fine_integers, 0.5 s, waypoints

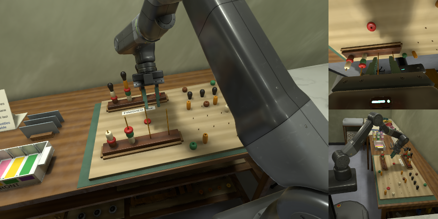R 559 173 138, -50 7 -87, -12 -99 -1, 34. Base. Camera 16 243 533, 77 -16 -61, -27 -96 -9
55948,17348,13750,-29930,1821,8035,3362,0,0,0

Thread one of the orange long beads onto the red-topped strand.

62392,635,9864,-29791,2379,7993,3362,-7,-3,-1
